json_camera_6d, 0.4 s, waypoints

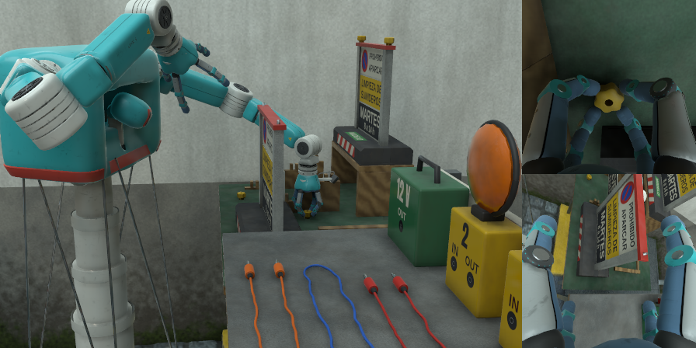R -143 -206 1246, 31 41 86, 91 13 -39, 126, tips 0 -73 123, 72 0 123, 0 72 123, -72 0 123. L 147 121 1827, 0 97 25, 78 16 -60, 33, tips 0 24 122, 22 0 121, 0 -22 121, -21 0 121. Base. Camera 1300, 0 -97 -25
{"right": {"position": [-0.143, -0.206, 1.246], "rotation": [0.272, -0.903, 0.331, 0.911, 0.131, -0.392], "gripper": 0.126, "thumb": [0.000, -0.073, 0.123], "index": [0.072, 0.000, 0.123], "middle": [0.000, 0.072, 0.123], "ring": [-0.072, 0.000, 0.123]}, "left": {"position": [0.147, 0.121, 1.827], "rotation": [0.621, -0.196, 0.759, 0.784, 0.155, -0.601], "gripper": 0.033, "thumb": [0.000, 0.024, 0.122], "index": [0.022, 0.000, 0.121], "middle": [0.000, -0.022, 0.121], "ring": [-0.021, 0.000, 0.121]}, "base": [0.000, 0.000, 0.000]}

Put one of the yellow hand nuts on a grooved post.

{"right": {"position": [-0.143, -0.206, 1.246], "rotation": [0.272, -0.904, 0.331, 0.911, 0.130, -0.392], "gripper": 0.126, "thumb": [0.000, -0.073, 0.123], "index": [0.072, 0.000, 0.123], "middle": [0.000, 0.072, 0.123], "ring": [-0.072, 0.000, 0.123]}, "left": {"position": [0.147, 0.123, 1.827], "rotation": [0.621, -0.197, 0.759, 0.784, 0.154, -0.602], "gripper": 0.026, "thumb": [0.000, 0.019, 0.123], "index": [0.018, 0.000, 0.123], "middle": [0.000, -0.019, 0.123], "ring": [-0.018, 0.000, 0.123]}, "base": [0.000, 0.000, 0.000]}
